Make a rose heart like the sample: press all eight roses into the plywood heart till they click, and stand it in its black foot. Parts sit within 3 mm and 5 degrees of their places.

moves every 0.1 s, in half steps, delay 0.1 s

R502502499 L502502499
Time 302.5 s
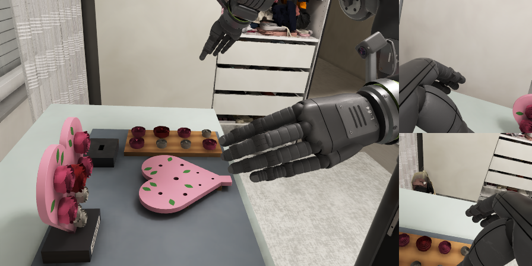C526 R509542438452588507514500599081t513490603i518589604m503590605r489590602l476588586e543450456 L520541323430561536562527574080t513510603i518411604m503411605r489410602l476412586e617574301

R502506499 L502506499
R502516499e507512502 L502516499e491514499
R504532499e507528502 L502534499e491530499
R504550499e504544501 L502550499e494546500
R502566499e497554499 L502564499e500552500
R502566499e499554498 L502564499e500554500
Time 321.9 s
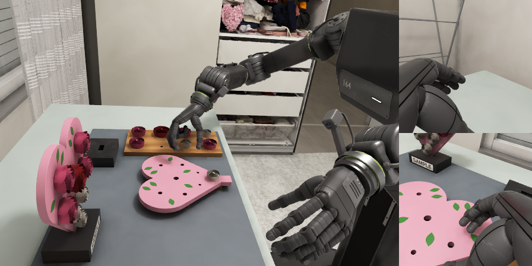C526 R498602432516584449404501472046t513510604i520568605m505568605r492534554l482533547e557571523 L532570326421561502523527593080t513510603i518411604m503410605r489410602l476412586e632598341

R409504603l501500501
R408504601l501500501
R410504600501502502500l500500501
R410506600505502501500l500500501
R412506599509502504500l500500502
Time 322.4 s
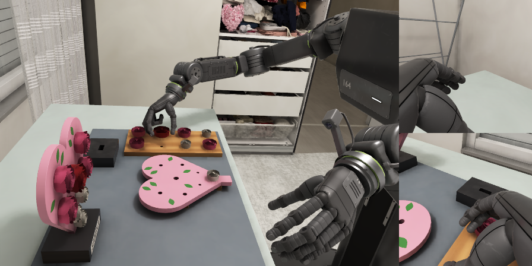C526 R479603453516584448404501473047t513509604i520568605m505569605r492534555l482533548e556567525 L532570326421561502523527593080t513510603i518411604m503410605r489410602l476412586e632598341

R418510593511502503500
R429516580512500505500
R443522565511500503500
R464518542
hold
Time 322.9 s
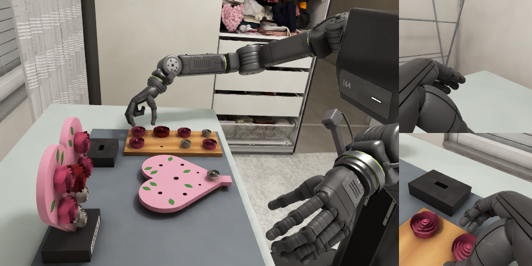C526 R464606468514587453404501473047t513509604i520568605m505569605r492534556l482533550e551565520 L532570326421561502523527593080t513510603i518411604m503410605r489410602l476412586e632598341

hold
hold
hold
R499514498501500502500
R495524496
R495534496499500503500
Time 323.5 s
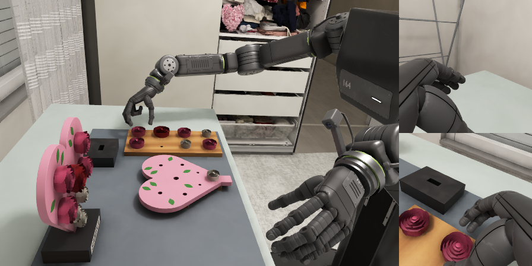C526 R463607469514588454404501473047t513509604i520568605m505569605r492534556l482533550e550565519 L532570326421561502523527593080t513510603i518411604m503410605r489410602l476412586e632598341

R498536497
R502528499
hold
hold
R500504500
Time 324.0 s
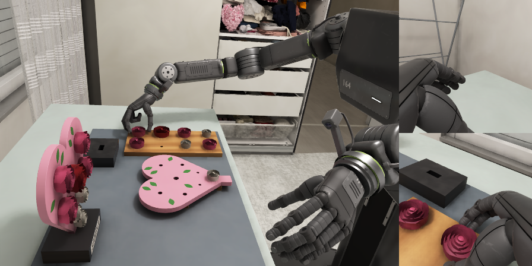C526 R463613469513588454404500473047t513509604i520568605m505569605r492534556l482533550e550567517 L532570326421561502523527593080t513510603i518411604m503410605r489410602l476412586e632598341

hold
hold
hold
Rt500506500i500494500m500494500
Rt500511500i500490500m500490500
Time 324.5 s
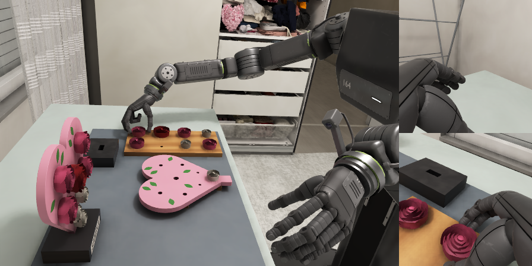C526 R463613469513588454404500473045t513510604i520568605m505568605r492534556l482533550e550567516 L532570326421561502523527593080t513510603i518411604m503410605r489410602l476412586e632598341

Rt500508499i500496500m500497499r500500499
Rt501516497i499493499m500494498r500500498l500500498
Rt502526493i499488498m499490496l501500498
R503500501t502527492i499486497m499487496r500500497
R503486501t503528491i498483496m499485495l501501498
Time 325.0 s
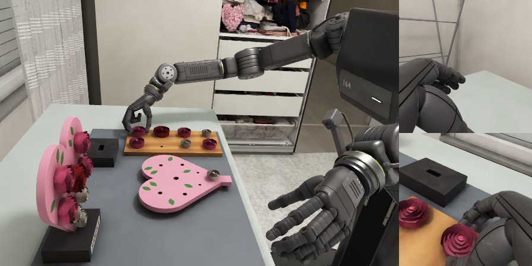C526 R463613469513588454404500473035t513517604i520564605m505564605r492534553l482533548e550567517 L532570326421561502523527593080t513510603i518411604m503410605r489410602l476412586e632598341

R502462499t503528491m500484496r500500498
R508438486497500499500i498483496m500485496r500500498l500500498
R520424463495500499500r500500498l500500498e499470526
R537432435492500498500
R549456409489500497500r500500498l500500498
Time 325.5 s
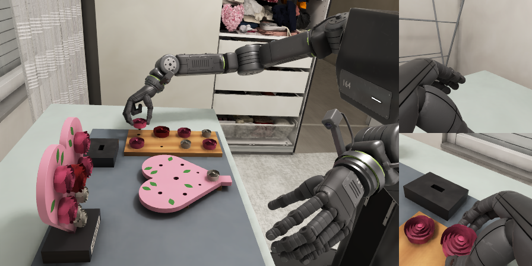C526 R465602464513587452404500473034t513516604i520564605m505563605r492534550l482534545e551564521 L532570326421561502523527593080t513510603i518411604m503410605r489410602l476412586e632598341

R557478391489500497500
R561492382491498496500
R565498380492498498500r500501498l500501499
R565500377
R565500377
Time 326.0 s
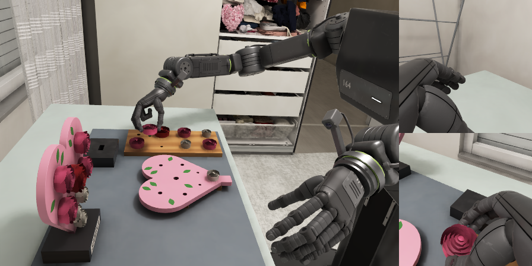C526 R477599440515583447404500473034t513516604i520564605m505563605r492534548l482534544e551567518 L532570326421561502523527593080t513510603i518411604m503410605r489410602l476412586e632598341

R565500377500500500500e486514455
R565500380503500501500e483514447
R564500378504500502500e480514438
R564500378505500501500
R565500377508500502500
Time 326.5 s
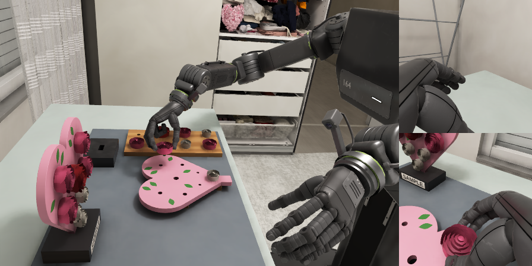C526 R490599415515585449404500473034t513516604i520564605m505563605r492535548l482535543e548571507 L532570326421561502523527593080t513510603i518411604m503410605r489410602l476412586e632598341

R565502380511500503500
R562508384511500503500
R551520404509500504500
R536538433508500502500
R520542466
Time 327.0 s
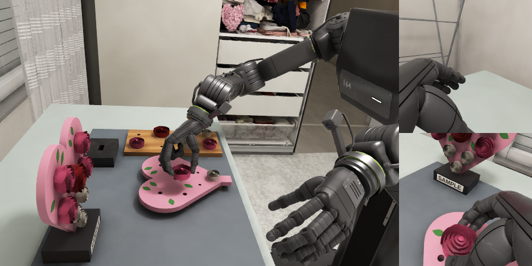C526 R501602394513588455404500473034t513516604i520564605m505563605r492535548l482535543e546574490 L532571325421561502523527593080t513510603i518411604m503410605r489410602l476412586e632598341

R509532488504500502500
hold
R503506501
Rt501529491r500501499l500501499
hold
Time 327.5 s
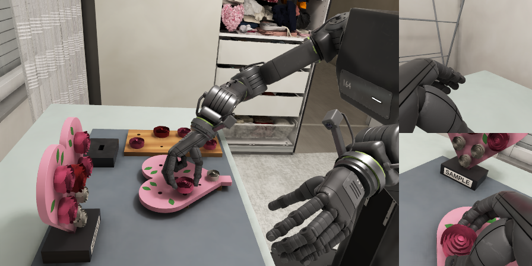C526 R502606392512589456404500473034t513516604i520564605m505563605r492535548l482535543e547576488 L532570326421561502523527593080t513510603i518411604m503410605r489410602l476412586e632598341

hold
R502502503
R502504503
R502508503
R502512503
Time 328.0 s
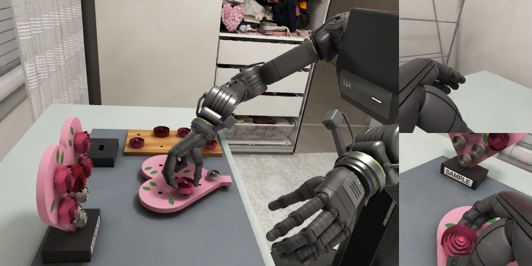C526 R502606392512589456404500473034t512516604i520563605m505563605r492535547l481536543e547576488 L532570326421561502523527593080t513510603i518411604m503410605r489410602l476412586e632598341

R502514503
R501516502e497494502
R501516502e498496501
R501516502t504529490r500501500
R501516502
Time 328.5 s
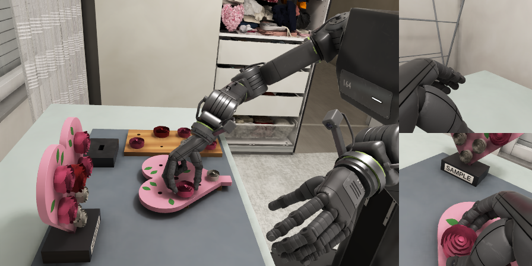C526 R502609392512589456404500473034t512516604i520563605m505563605r492536547l481536543e548577488 L532570326421561502523527593080t513510603i518411604m503410605r489410602l476412586e632598341

R501516502
R501520502
R501524502
R501528502
R500502500500500500500t501529491m500487497
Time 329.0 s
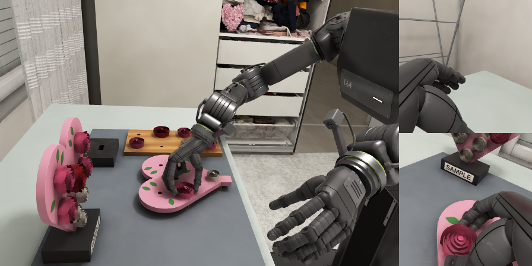C526 R502610392511589456404499473034t514516604i520563605m506562604r492536547l482536543e548577488 L532570326421561502523527593080t513510603i518411604m503410605r489410602l476412586e632598341

hold
R500502500501500497500
hold
Rt502530490i498485497m499487496
hold
Rt502529491i498486497
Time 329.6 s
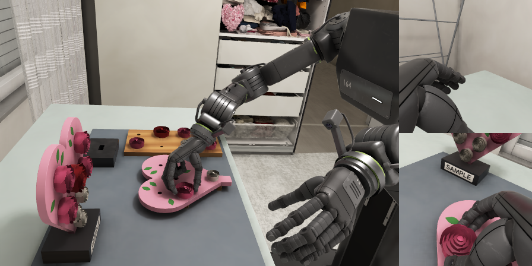C526 R502610392512589456404500472035t514516604i520563605m505562605r492536547l482536543e548577488 L532570326421561502523527593080t513510603i518411604m503410605r489410602l476412586e632598341

R503504501t501514498i499493499m500494499
R503502501t501500500i501500500m501500500
Rt500499500i500501500m500501500
R503500501t500499500i500502500m500502500
R503486501t500499500i500502500m500502500
R502464503t500497500i500503500m500504500
R506454527496504498500t499495500i500504500m500505500r500499501l500499501
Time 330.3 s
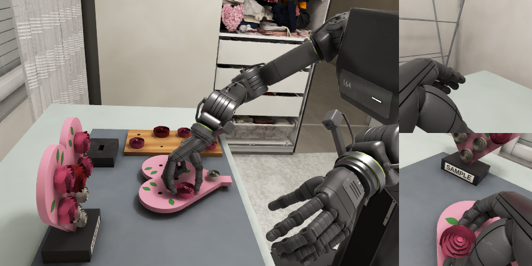C526 R502608392512589456404500473041t514512605i521566605m506565605r492536547l482536543e548576488 L532571326421561502523527593080t513510603i518411604m503410605r489410602l476412586e632598341

R514460564492508498500t499497500m500504500r500498505l501498503
R521476601486512496500t499499500i499501500m500501500r500499504l501498505
R523490625486514496500r500498504l500499503e537502624
R527500635486514496500r500499505e546496633
R529506638489514497500l500500501
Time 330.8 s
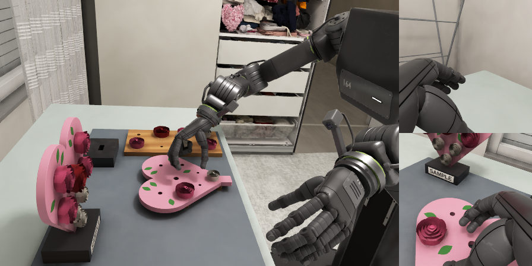C526 R505602410510585449402500480046t513510605i520569605m505568605r492534552l482533547e553577507 L532570326421561502523527593080t513510603i518411604m503410605r489410602l476412586e632598341

R529508638492514498500l501499503
R530508637496514498500l500500501
R530508637500514500500l500500501
R530506637504514500500l500500501
R529506635509514499500
